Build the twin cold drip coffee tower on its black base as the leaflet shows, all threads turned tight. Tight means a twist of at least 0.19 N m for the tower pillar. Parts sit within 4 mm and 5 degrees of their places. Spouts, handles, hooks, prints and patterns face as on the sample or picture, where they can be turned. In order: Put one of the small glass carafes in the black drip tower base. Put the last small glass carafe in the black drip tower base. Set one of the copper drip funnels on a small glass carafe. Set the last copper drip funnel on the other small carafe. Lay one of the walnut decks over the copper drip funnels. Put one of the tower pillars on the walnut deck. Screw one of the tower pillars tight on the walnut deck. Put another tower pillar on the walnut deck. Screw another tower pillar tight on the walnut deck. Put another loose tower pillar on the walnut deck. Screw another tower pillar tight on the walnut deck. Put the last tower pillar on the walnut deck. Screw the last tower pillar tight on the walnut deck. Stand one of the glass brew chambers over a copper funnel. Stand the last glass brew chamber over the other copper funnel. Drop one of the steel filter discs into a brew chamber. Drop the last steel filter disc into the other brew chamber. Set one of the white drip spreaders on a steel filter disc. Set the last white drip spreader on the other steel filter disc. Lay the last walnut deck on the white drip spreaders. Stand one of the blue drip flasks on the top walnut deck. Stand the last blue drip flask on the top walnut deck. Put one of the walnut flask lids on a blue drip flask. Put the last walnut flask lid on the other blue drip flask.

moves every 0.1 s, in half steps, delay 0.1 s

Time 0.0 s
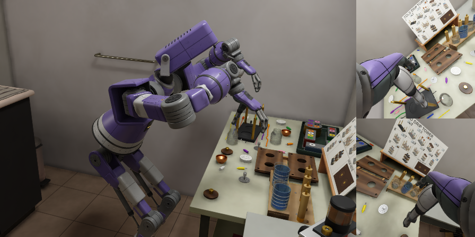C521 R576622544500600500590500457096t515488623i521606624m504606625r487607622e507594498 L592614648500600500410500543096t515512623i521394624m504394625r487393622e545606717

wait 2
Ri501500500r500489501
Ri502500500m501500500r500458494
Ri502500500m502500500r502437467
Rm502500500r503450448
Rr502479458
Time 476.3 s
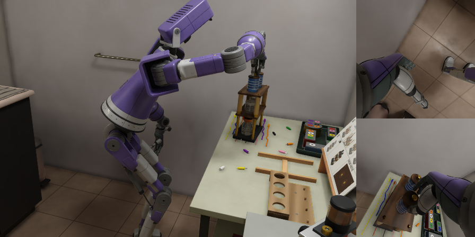C521 R607600671500600502551499586050t515515625i524581625m506578625r490540564e562567584 L472760744449560438471420447096t515512623i521394624m504394625r487393622e453653733

Ri500498500
Ri500499500
hold
R500498500
R500494500
R500486500
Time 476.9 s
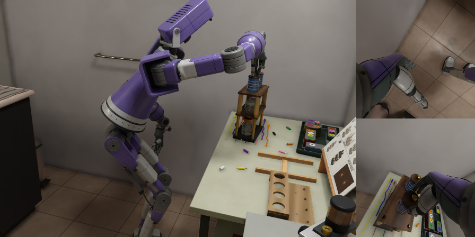C521 R607600671500600502551499586051t515514625i524579625m506579625r490541566e562567584 L472760744449560438471420447096t515512623i521394624m504394625r487393622e453653733

R500470500
R498452501
R480448487
R451460465498502499500e476474457
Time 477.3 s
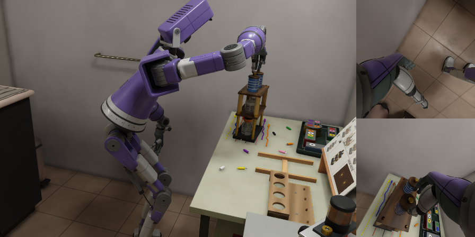C521 R607592671500600502551498586051t515514625i524579625m506579625r490541566e562565585 L472760744449560438471420447096t515512623i521394624m504394625r487393622e453653733

R428474447498504499500e465476431
R417480439498504501500e459480424
R423484446
R434486454498502501500
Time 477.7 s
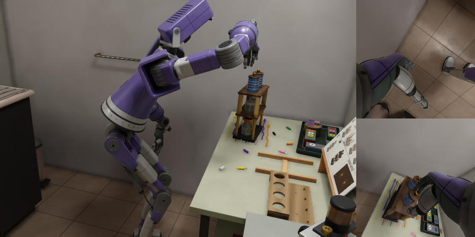C521 R592587660501600501553499585051t515514625i524579625m506579625r490541566e556560574 L472760744449560438471420447096t515512623i521394624m504394625r487393622e453653733

R452490467498502501500
R467494478
R482498488
hold
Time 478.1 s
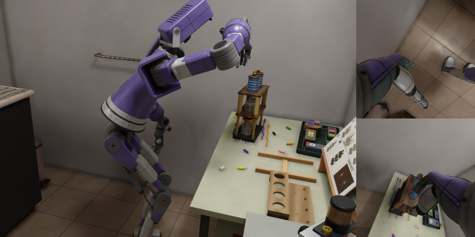C521 R583585654501600500553499585051t515514625i524579625m506579625r490541566e550559565 L472760744449560438471420447096t515512623i521394624m504394625r487393622e453653733

hold
hold
hold
hold
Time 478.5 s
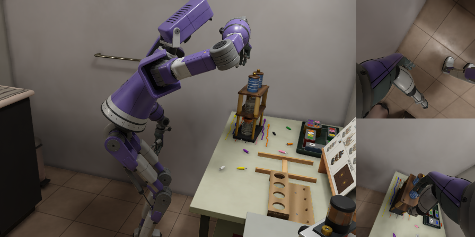C521 R583585653500600500553500585051t515514625i524579625m506579625r490541566e550559564 L472760744449560438471420447096t515512623i521394624m504394625r487393622e453653733

hold
hold
hold
hold
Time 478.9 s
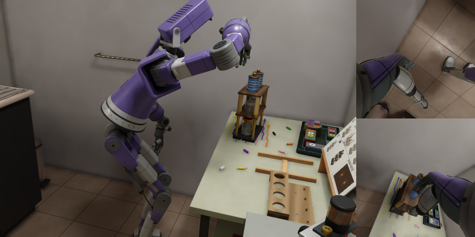C521 R583585653500600500553500585051t515514625i524579625m506579625r490541566e550559564 L472760744449560438471420447096t515512623i521394624m504394625r487393622e453653733

done
